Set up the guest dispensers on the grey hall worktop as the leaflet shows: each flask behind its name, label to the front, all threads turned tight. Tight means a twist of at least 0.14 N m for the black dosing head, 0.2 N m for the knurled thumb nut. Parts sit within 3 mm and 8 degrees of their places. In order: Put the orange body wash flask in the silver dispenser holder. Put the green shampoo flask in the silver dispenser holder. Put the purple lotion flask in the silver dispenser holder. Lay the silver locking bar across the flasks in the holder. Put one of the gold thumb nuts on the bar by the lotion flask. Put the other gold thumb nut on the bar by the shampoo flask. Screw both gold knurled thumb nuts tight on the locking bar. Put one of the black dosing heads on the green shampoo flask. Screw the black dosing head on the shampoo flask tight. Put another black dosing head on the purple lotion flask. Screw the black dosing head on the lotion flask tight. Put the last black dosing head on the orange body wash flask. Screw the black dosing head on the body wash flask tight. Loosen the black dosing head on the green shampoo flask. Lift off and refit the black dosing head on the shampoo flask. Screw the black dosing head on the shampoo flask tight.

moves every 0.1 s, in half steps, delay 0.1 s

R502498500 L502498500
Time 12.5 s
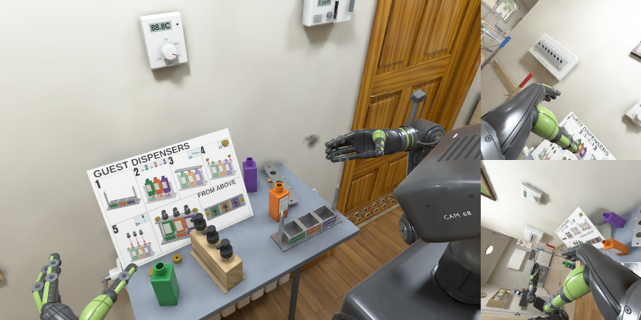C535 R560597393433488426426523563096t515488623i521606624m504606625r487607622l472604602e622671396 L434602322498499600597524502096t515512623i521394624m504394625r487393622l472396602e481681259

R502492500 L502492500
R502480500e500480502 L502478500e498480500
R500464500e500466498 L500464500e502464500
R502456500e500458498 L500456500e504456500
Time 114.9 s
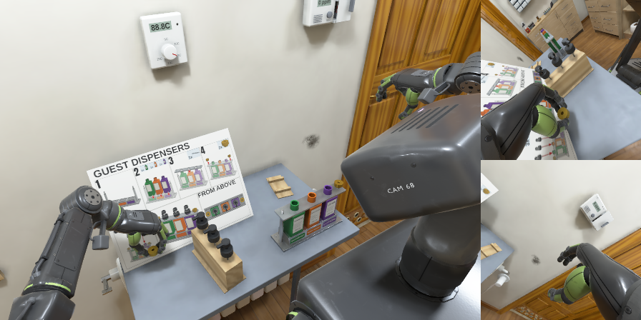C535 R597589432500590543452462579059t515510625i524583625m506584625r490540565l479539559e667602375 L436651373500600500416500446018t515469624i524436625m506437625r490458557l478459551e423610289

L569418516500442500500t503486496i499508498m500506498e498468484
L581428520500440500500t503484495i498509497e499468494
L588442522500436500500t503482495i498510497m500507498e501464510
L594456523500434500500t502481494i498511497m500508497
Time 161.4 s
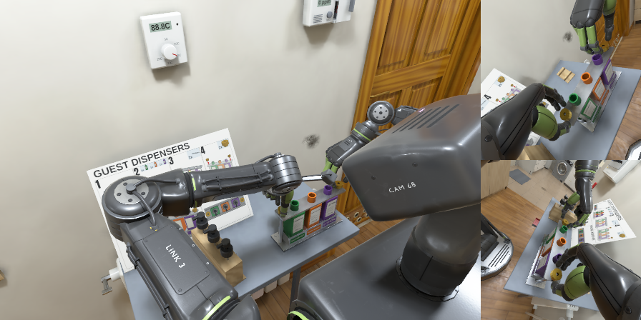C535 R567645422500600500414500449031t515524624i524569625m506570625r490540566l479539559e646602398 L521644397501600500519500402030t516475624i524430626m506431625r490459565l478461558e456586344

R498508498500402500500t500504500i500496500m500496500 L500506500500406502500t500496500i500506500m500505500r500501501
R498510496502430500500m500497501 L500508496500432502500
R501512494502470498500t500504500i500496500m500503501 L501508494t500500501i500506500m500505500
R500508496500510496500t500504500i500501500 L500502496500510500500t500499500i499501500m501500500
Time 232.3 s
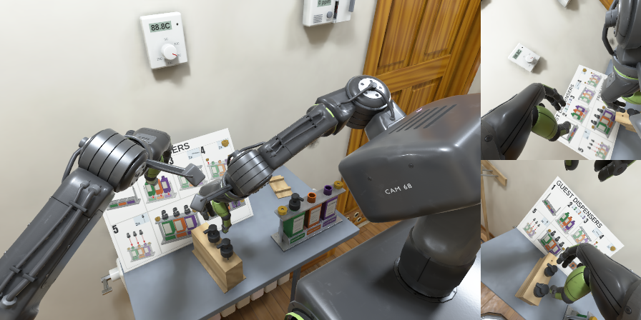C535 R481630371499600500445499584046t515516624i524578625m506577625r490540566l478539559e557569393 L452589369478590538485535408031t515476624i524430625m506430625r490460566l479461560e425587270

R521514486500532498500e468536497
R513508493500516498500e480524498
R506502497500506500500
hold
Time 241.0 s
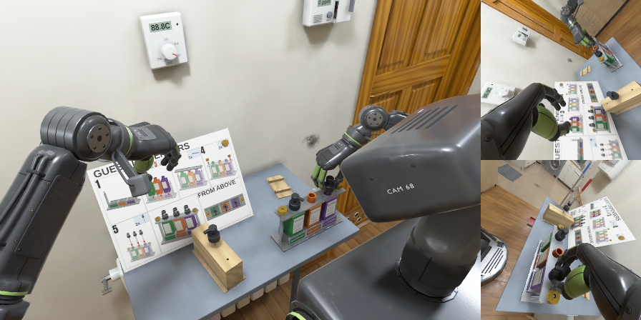C535 R558644417500600501403501476024t515528624i524567625m506566625r490543556l478542551e648611396 L452589370479590538432515428031t515476624i524430625m506430625r490460566l479461560e425587275

hold
R500498498
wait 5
R502498498500502500500
R502498496500516502500
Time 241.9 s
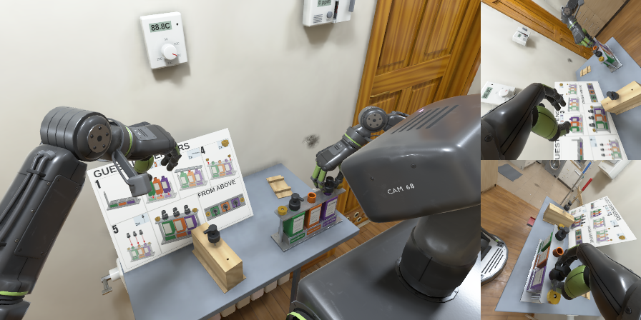C535 R558645417500600501403501476024t515528624i524567625m506566625r490543556l478542551e648611396 L452589370479590538432515428031t515476624i524430625m506430625r490460566l479461560e425587275

R502500496498536502500
R502500496498560500500
R502500496498580498500
R502500496500590498500
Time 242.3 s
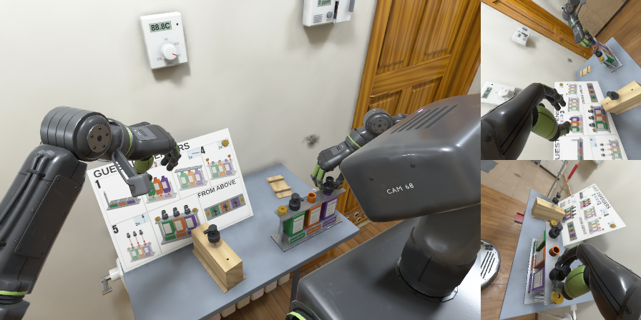C535 R559645417500600500401500511024t515528624i524567625m506566625r490543556l478542551e653609392 L452589370479590538432515428031t515476624i524430625m506430625r490460566l479461560e425587275

R502500496500590500500
R500502496500590500500
R500502496498596498500
R500502496498600498500
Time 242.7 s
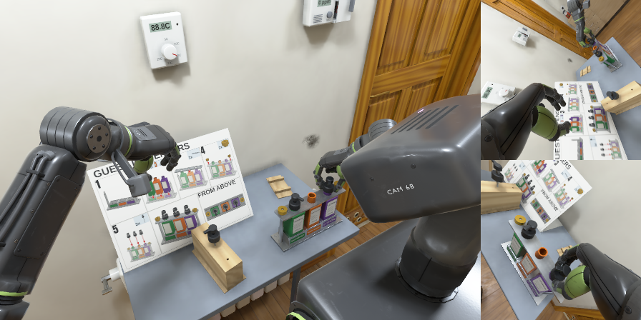C535 R558645416500600500430500571024t515528624i524567625m506566625r490543556l478542551e650610395 L452589370479590538432515428031t515476624i524430625m506430625r490460566l479461560e425587275

R500504496500604498500e414508562
R500502496500602498500e402494561
R500502498500580498500e417484547
R500502498500554496500e443478531
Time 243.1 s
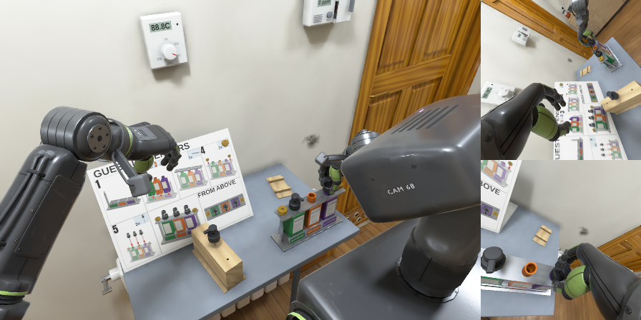C535 R558645416499600500497500600024t515528624i524566625m506566625r490543556l478542551e632609406 L452589370479590538432515428031t515476624i524430625m506430625r490460566l479461560e425587275

R502500498498528496500
R502502498498508498500
hold
hold
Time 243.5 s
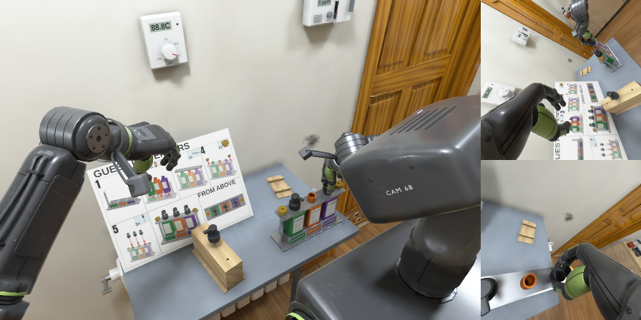C535 R558645416500600500515500599024t514527624i524566625m506566625r490543556l478542551e628607408 L452589370479590538432515428031t515476624i524430625m506430625r490460566l479461560e425587275

R500500498500498500500t502515496i499493498m499493498e502488500
R500500498500494500500t501505499i500498499m500498499e506482499
R500494498500482500500t500499500i500501500m500501500e517484492
R500490498498464500500t500497500i500503500m501503500
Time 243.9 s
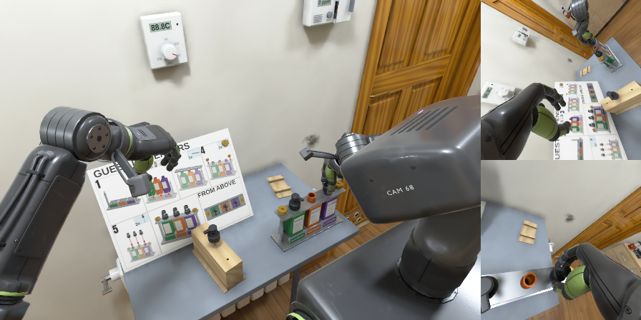C535 R558644416500600500509500600026t515526624i524567625m506567625r490543556l478542551e631604407 L452589370479590538432515428031t515476624i524430625m506430625r490460566l479461560e425587275

R500488498500436500500t500495500i500505500m500505500
R502486496500410500500t500491500i500508500m500509500r500498504l501498503
R504490496500400502500t500494500m500507500l501497505
R504494498502400504500m500503500r500498507l500499503
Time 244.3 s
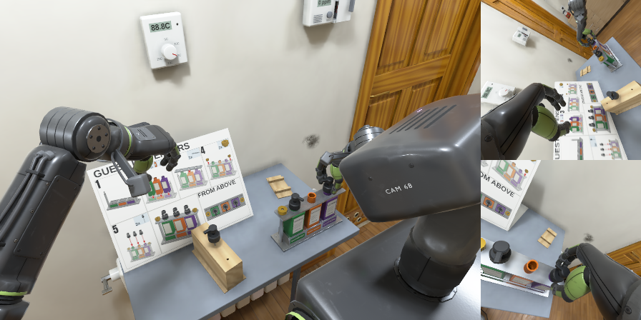C535 R558643416501600499451501587042t514519624i524575625m506576625r490542559l478540554e646605398 L452589369479590538432515428031t515476624i524430625m506430625r490460566l479461560e425587275

R504496500502404504500t501499500r500500504l500499505
R504496500502408502500r500500504
R502496502500410502500l501499504
R500496502500410502500r500500502
